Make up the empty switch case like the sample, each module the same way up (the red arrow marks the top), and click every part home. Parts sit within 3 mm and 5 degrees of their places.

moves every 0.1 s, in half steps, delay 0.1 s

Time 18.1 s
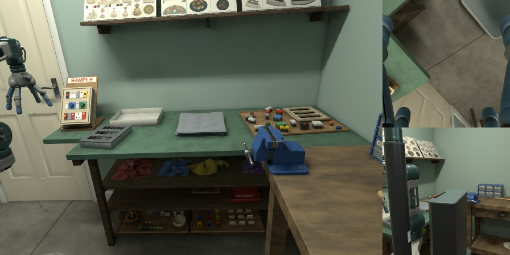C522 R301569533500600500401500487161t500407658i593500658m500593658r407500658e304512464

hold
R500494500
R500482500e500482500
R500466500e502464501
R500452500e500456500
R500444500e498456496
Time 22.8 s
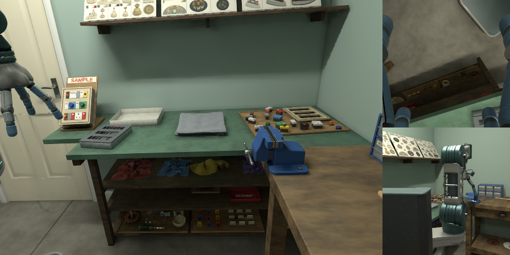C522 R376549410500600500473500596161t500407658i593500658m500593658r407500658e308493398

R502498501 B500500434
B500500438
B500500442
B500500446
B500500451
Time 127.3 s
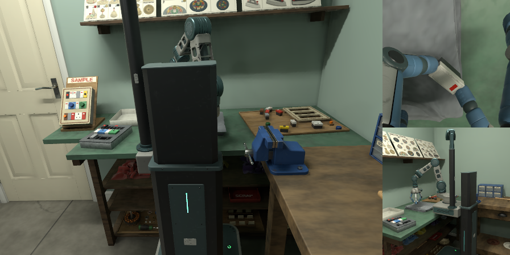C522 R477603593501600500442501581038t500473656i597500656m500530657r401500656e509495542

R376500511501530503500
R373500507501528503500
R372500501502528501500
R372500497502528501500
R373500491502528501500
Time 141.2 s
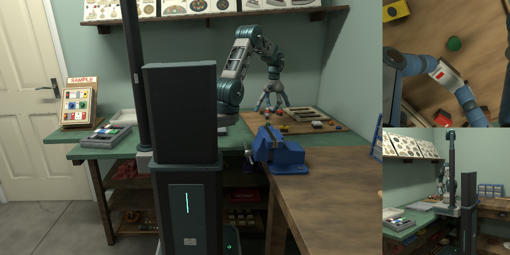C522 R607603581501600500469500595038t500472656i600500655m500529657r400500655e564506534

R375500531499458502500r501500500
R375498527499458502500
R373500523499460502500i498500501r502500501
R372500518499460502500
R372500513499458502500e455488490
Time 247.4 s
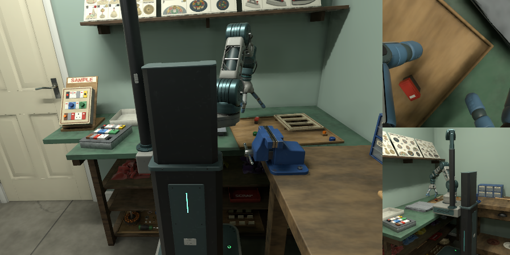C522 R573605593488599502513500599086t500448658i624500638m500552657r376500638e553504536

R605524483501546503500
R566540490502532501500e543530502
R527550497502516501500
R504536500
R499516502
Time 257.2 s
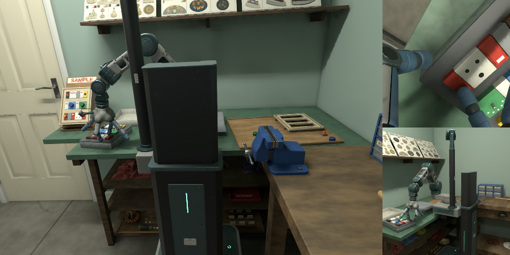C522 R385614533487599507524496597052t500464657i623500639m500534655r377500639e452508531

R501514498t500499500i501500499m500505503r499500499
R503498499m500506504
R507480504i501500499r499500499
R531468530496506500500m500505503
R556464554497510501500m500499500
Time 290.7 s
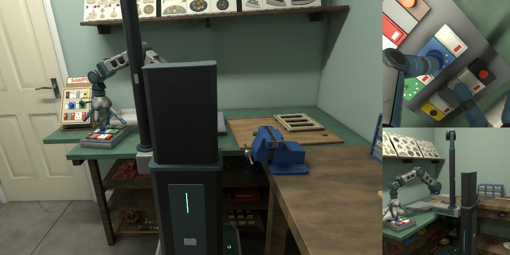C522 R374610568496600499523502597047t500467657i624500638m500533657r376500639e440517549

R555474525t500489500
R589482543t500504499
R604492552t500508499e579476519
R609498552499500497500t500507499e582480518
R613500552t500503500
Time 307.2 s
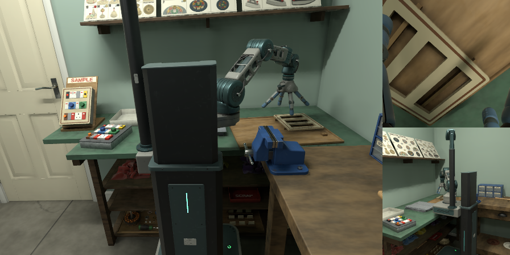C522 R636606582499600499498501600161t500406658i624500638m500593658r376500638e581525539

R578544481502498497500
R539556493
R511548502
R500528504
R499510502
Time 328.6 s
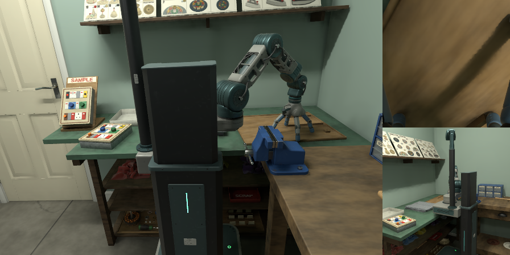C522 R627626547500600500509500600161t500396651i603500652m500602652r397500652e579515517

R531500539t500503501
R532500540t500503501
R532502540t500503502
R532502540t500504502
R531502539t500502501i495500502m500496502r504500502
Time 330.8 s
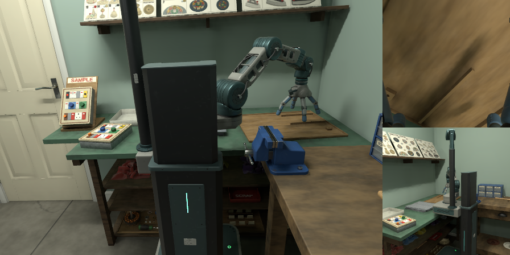C522 R639605562501600500509499600161t500397652i603500652m500603652r397500652e581517524

R499496497
hold
hold
R486502487500506500500t500513505i489500505m500487505r512500505
R471504471500514500500
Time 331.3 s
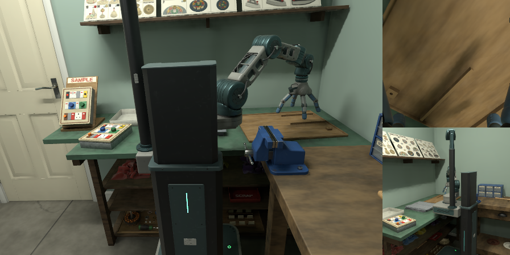C522 R638604561500600500510500600161t500398653i602500652m500603652r397500652e581517524

R452506447500522500500i490500505r510500505
R435510429500528500500t500512501i490500502m500490502r510500502
R421514417500532500500t500513500i486500501m500485501r515500501
R415514411499536502500t500512500i488500500m500486501
R415514408499538502500t500512500i489500500m500488500r511500500
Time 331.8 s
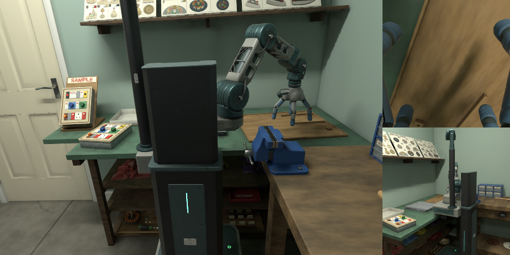C522 R622607544501600500534499594142t500421657i583500658m500582658r418500658e571506512

R413516407501536503500t500512500i489500500m500489500r511500500e445466431
R416516409501536503500t500512500i488500500m500489500r512500500e449474433
R424520416498534503500t500512500i489500500m500488500r511500500
R446534445498526503500t500512500i489500500m500489500r511500500
R471544471499520502500t500512500i489500500m500489500r511500500
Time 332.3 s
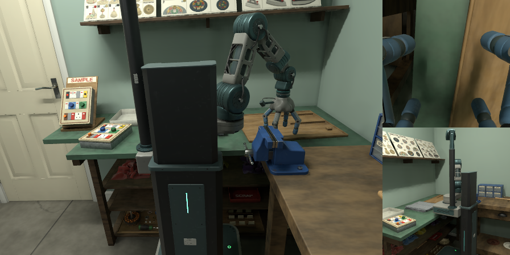C522 R600613520501600500564499576103t500441657i565500658m500563658r436500658e556496495

R489532487499512502500t500512500i489500500m500488500r512500500
R496514495t500512500i488500500m500488500r512500500
R498504499t500512500i488500500m500488500r512500500
R500502500500500500500t500511500i488500500m500488500r512500500
R502500501t500505500i488500500m500487500r512500500
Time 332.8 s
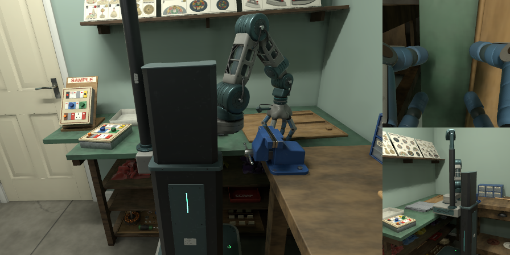C522 R598618518500600500569500573067t500460658i548500658m500546658r453500658e558497495

Rt500503500i489500500m500494500r506500500
Ri494500500m500495500r506500500
R500500500i498500499m500497499r503500499
R500514496t500506498i492500497m500490497r509500497
R499532490t500501500i498500500m500499500r502500500
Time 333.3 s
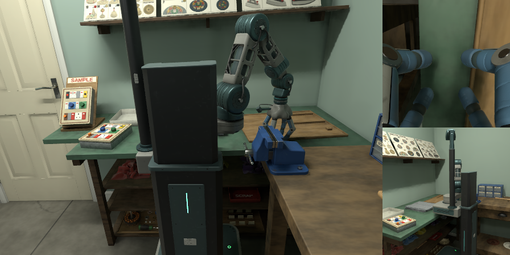C522 R598618518500600500569500573055t500463657i538500657m500537657r462500657e558497495

R499540490
R500536496
R505522507
R512508519t500499500
R515502525
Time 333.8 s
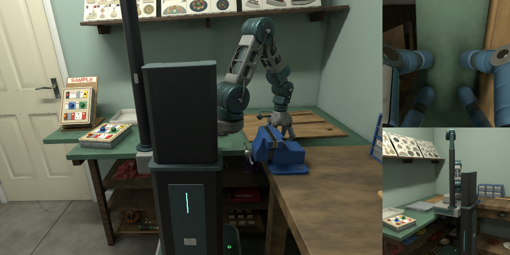C522 R600626518500600500569500573053t500464657i537500658m500536658r463500658e565501499

R518500529
R519500532
R519500534
R519500534
R519500532m500503501
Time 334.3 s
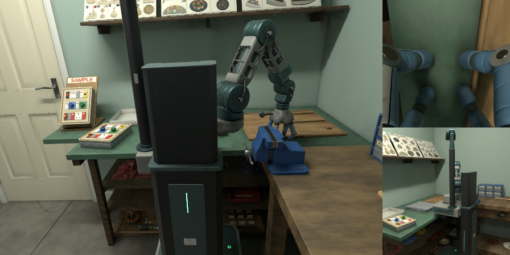C522 R604626526500600500569500573052t500463657i536500657m500534657r463500658e568503505

R520500533i502500500m500504501
R519500532
R514500524m500505501
R508500514
Rm500505501
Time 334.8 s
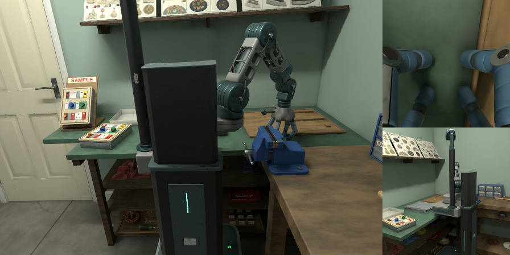C522 R608626532500600500569500573053t500463657i537500657m500535657r463500658e570505509

Rm500505501
hold
Rm500506501
Rt500496500i504500501m500510501r496500500
R501498498t500484500i518500500m500524500r485500500
R501492494t500474500i533500499m500540498r473500500
R500474493t500473500i530500499m500547496r472500500
R499452497i518500500m500540494
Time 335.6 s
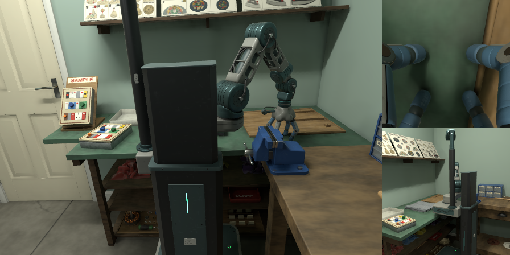C522 R609626532500600500569500573085t500448658i553500658m500552657r450500658e569504508

R500430500i506500500m500527494
R499418497m500496501
R499420497m500483505e461480468
R499432497m500482505
R501456498
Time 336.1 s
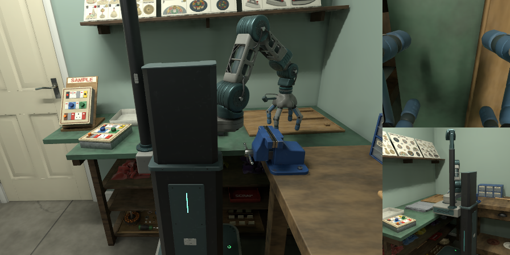C522 R608606531501600500569499573128t500431658i570500658m500577656r431500658e558497500

R500480500m500495501
hold
hold
R500500500
hold
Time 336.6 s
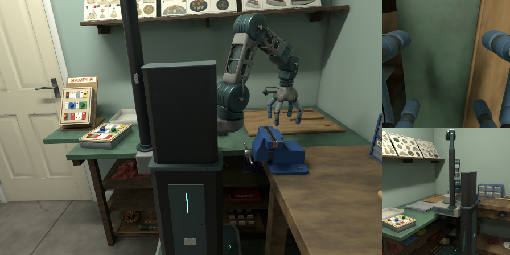C522 R609601531500600500569500573121t500431658i570500658m500570658r431500658e557497499

hold
hold
hold
hold
hold
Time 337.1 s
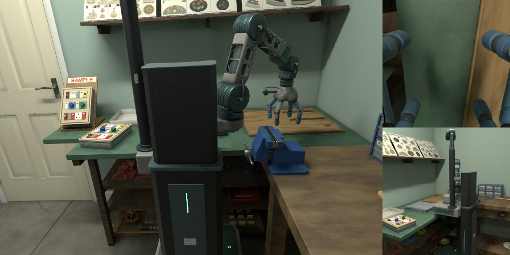C522 R609601531500600500569500573121t500431658i570500658m500570658r431500658e557497499

done
